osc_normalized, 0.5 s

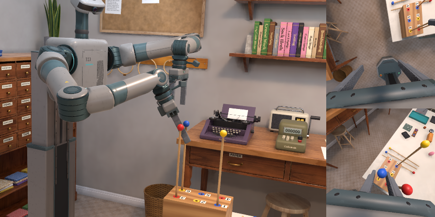R 659 -151 325, 44 23 -87, 47 -88 0, 39. L 509 118 404, 0 0 -100, 0 -100 0, 128. Camera 1140 -1490 705, -39 90 -19, 91 41 5

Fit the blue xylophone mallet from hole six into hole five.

[-0.005, 0.001, -0.001, 0.000, 0.000, 0.000, 1.00, 0.000, 0.000, 0.000, 0.000, 0.000, 0.000, -1.00]
